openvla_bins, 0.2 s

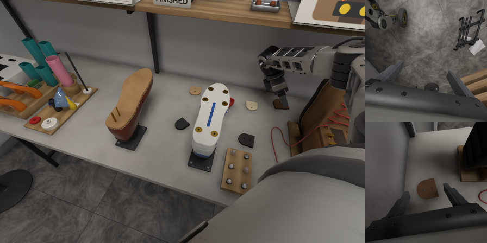R 424 -107 706, 56 57 60, -10 76 -64, 85. L -542 418 156, 0 64 77, -85 40 -33, 110. Base. Head -32 50. Camera 1304, 0 -64 -77

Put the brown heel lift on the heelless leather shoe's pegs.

128 128 128 128 128 128 197 128 128 128 128 128 128 255 128 128 128 128 128
